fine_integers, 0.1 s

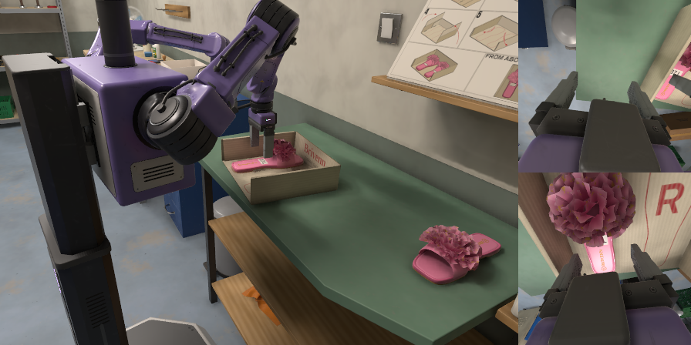R 463 47 891, 0 -1 -100, -21 -98 1, 92. L 494 288 966, 17 -3 -98, -18 -98 0, 94. Base. Camera -194 -826 1335, 54 72 -44, 81 -59 2
46316,4681,89089,31171,-3372,85,9178,49402,28789,96644,30996,-2805,2719,9395,0,0,0

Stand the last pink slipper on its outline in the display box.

47864,-2385,92474,31103,2490,523,9178,49429,28711,96645,31009,-2807,2716,9395,-9,0,0
